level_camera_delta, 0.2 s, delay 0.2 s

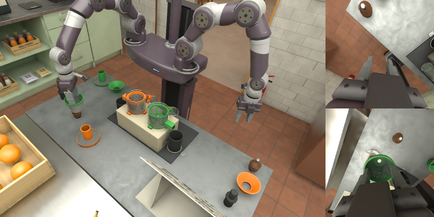R -400 665 764, 0 100 0, -6 0 100, 59. L 419 706 698, 0 100 -1, -99 1 13, 42. Base. Camera 903, 3 68 73, 100 -4 0

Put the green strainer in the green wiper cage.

R586446494501497499506 L500500500500500500500 B500500500
